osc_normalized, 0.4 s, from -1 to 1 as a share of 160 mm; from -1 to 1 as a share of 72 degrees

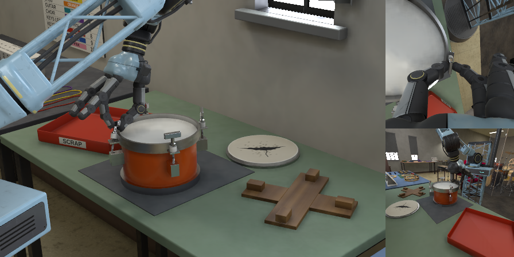R 634 81 969, -45 2 -89, -76 52 40, 3, tips 0 -13 176, 30 104 173, 0 14 178, -30 104 171. Camera -557 -877 1555, 79 49 -37, 52 -86 -3

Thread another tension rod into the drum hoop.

[-0.016, -0.006, 0.036, 0.020, -0.072, 0.000, 1.00, 0.000, 0.000, 0.000, 0.000, 0.000, 0.000, 0.000, 0.000, 0.000, 0.000, -0.037, 0.020]
